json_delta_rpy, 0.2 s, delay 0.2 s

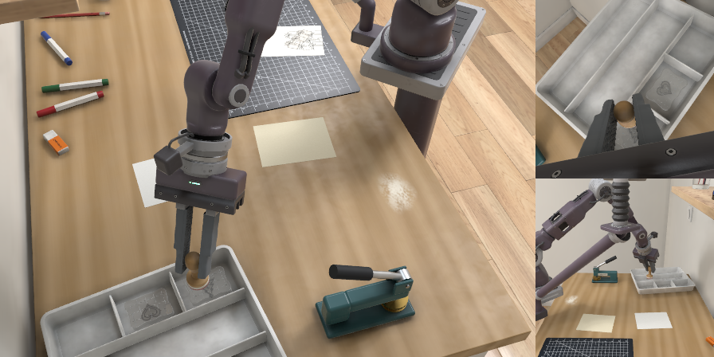R 643 -121 111, 51 13 -85, 23 -97 -1, 22. Camera 981 193 824, -56 -32 -76, -49 87 -1

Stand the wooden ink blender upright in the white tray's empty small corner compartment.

{"arm": {"position": {"x": 34.7, "y": -32.3, "z": -0.9}, "rotation": {"roll": 0.0, "pitch": 0.2, "yaw": -8.9}, "grip": 0.01}}
